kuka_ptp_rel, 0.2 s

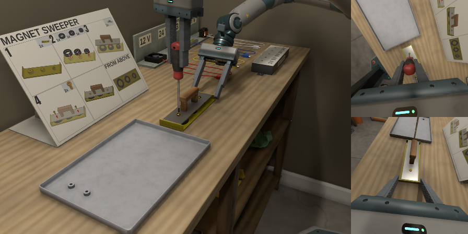R joints 93 52 -109 115 -75 32 -29, 569 -105 22, 13 69 -71, 98 -19 0, 75. L joints 127 18 -122 94 126 -73 123, 603 76 186, -1 0 -100, 89 -45 -1, 32. Torso joints 629. Camera 338 875 473, 28 -83 -48, -95 -32 0

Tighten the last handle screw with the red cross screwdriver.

R: PTP_REL {A1 0.05, A2 0.01, A3 0.03, A4 0.01, A5 0.05, A6 0.06, A7 0.01}
R: GRIP(65.2)
L: PTP_REL {A1 2.50, A2 -1.73, A3 -4.28, A4 0.22, A5 3.46, A6 3.11, A7 18.82}
L: GRIP(0.6)
